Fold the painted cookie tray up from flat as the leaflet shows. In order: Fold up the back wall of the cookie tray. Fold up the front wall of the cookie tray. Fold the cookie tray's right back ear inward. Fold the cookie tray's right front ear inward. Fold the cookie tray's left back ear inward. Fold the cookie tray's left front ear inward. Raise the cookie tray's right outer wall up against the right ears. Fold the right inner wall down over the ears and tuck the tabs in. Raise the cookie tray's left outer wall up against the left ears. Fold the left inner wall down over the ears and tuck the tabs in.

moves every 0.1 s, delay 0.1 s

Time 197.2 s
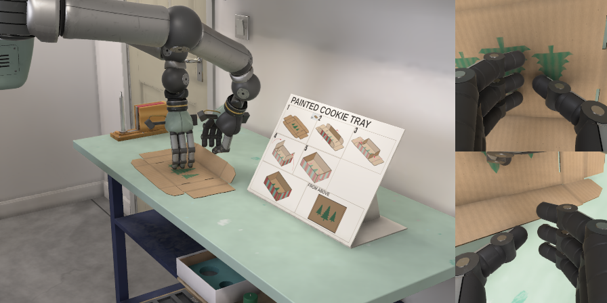C519 R496642676463583542465445576009t500487644i523514647m500514647r477514647e483548586 L472653674505599484472517595008t500511643i523485647m500485647r477485647e409557719

R496497467497499492500t500493502 Lt500528507
R495500469496499490500 Lt500529507
R496507476496499491500t500494502
R497512485497500492500 Lt500529507
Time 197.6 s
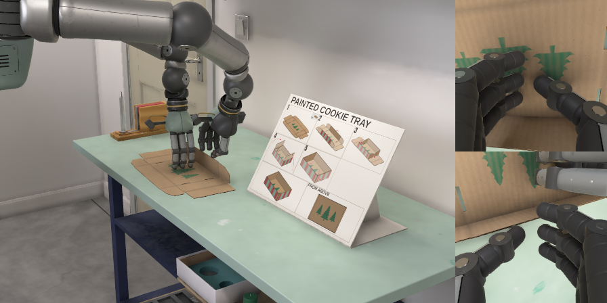C519 R495641662474588539457454577012t500484645i523514647m500514647r477514647e487544572 L472653673505599484472517595009t500512643i523485647m500485647r477485647e409557719

R497511493498500495500
R496504497
R487487494
R477473487e503482476
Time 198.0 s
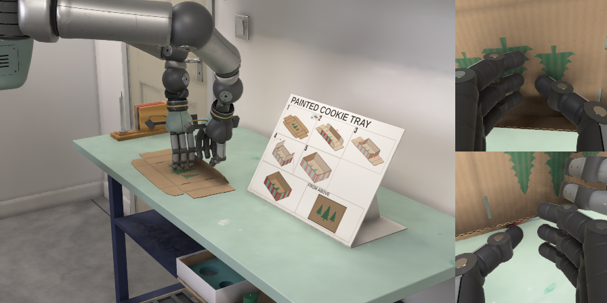C519 R494644659480591537454458578014t500482646i523514647m500514647r477514647e487543568 L472653673505599484472517595010t500513643i523485647m500485647r477485647e410557718

R465480480e502487470 Lt500529507
R456496476t500502499e500496470
R451506479t500503499
R450509485
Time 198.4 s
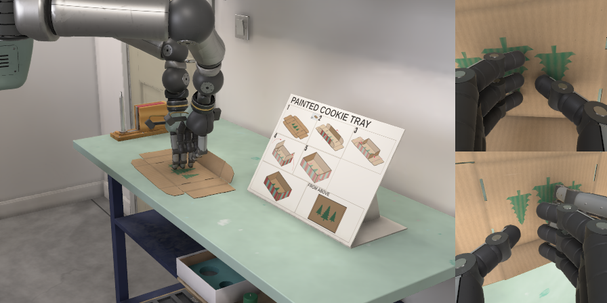C519 R477638650480591537454458578016t500481646i523514647m500514647r477514647e488541555 L472653673505599484472517595010t500513643i523485647m500485647r477485647e410558719

R450514498
R450519509
R450520516
R453520515e497519528
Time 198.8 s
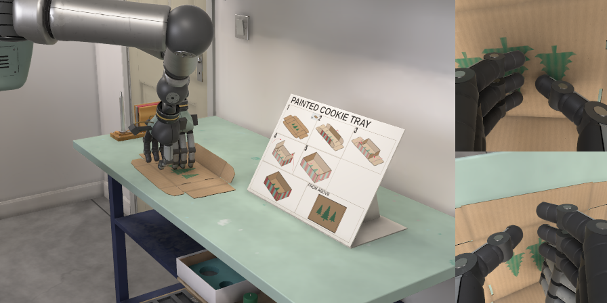C519 R455644649479591537454458578014t500483645i523514647m500514647r477514647e487548560 L472653673505599484472517595010t500513643i523485647m500485647r477485647e410557718

R471520509e497515519 Lt500528506
R490519504t500501500e497513509
R501512501
hold
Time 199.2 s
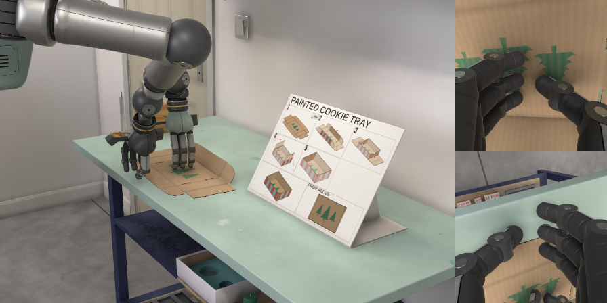C519 R445652653479591537454458578011t500485644i523514647m500514647r477514647e486553565 L472653673505599484472517595010t500513643i523485647m500485647r477485647e410557718

Lt500528507
Rt500497501
R502502502t500496501
R508503506500501500500 L498516503
R513503511500502500500t500495502 L496515502
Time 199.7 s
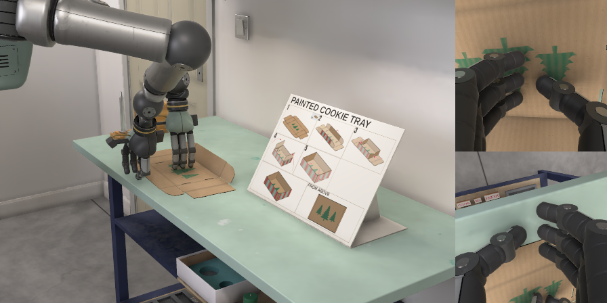C519 R445652653479591537455458578010t500486644i523514647m500514647r477514647e486554566 L472653673505599484472517595011t500514643i523485647m500485647r477485647e410558718

R513502510500502500500t500494502 L495516502
R510501507t500493503 L494516501
R506498505503500495500t500492503 Lt500527508
R505495506506500490500t500492503
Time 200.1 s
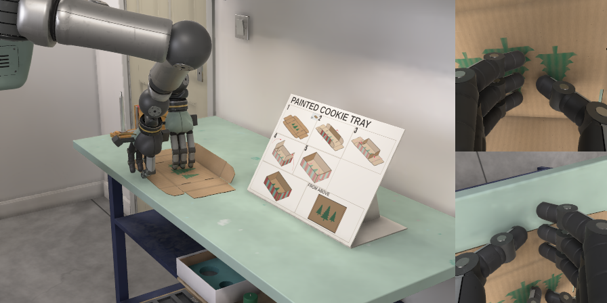C519 R448652655480591537456458579010t500487644i523514647m500514647r477514647e486554567 L472653673506599484472517595011t500515643i523485647m500485647r477485647e409558719

R506494506506501489500t500492503
R507494505506501489500t500494502 Lt500526507
R508494505506500490500e500497498 L493517502t500525507
R509493504506500491500t500497501
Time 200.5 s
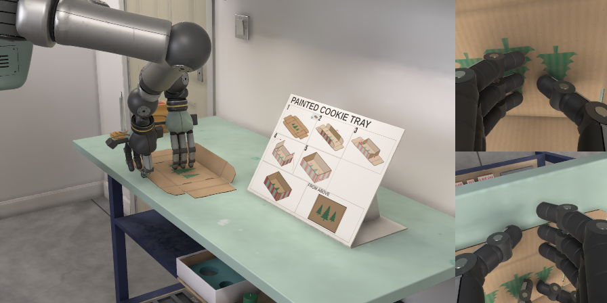C519 R447651656492589544450458576015t500481646i523514647m500514647r477514647e486554565 L472653673506599484472517595012t500515644i523485647m500485647r477485647e409557719

R513489503508500495500t500498500 Lt500524507
R518486501510499500500t500499500
R525484497511498502500
R530485491510497503500t500497501
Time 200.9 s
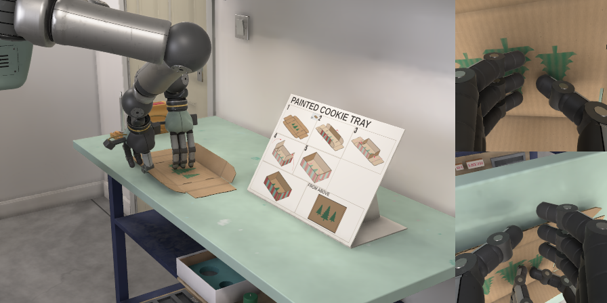C519 R450646656493584554449451570012t500484644i523514647m500514647r477514647e486553554 L472653673506599484472517595011t500514644i523485647m500485647r477485647e409557719

R533489486501499504500 Lt500524507
R535492485493501504500t500493502
R534496487488501505500t500492503e504479505
R533500489487501507500e504482511
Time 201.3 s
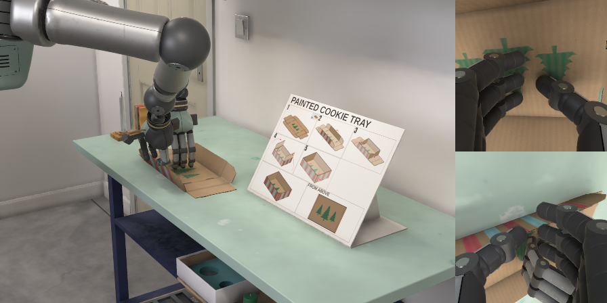C519 R462641650487584552451449571010t500486644i523514647m500514647r477514647e487546547 L472653673506599484472517595011t500514644i523485647m500485647r477485647e409557719

R525506493488501507500t500493503e504488519
R517511496489501505500e503495521
R510509499493500502500t500496501 Lt500524506
R507501502t500496501i500501500m500502500r500502500
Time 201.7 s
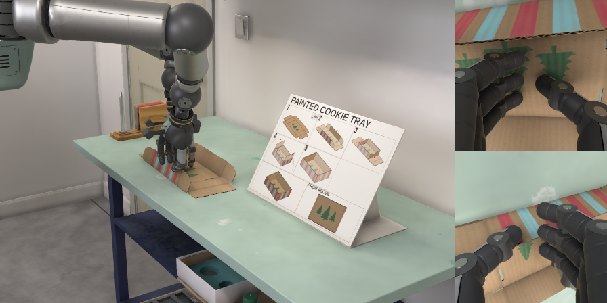C519 R471645647480590538456457579014t500482646i523514647m500514647r477514647e488544554 L472653673506599484472517595010t500514644i523485647m500485647r477485647e409557719

R511483504t500492500i500505500m500505500r500505500
R521467508500500500500t500496500i500501500m500501500r500501500
R536471511501500501500t500494500i500504500m500503500r500503500 L493516500
R548485511t500500499i500502500 L493514500t500526506i500499500m500498500r500498500
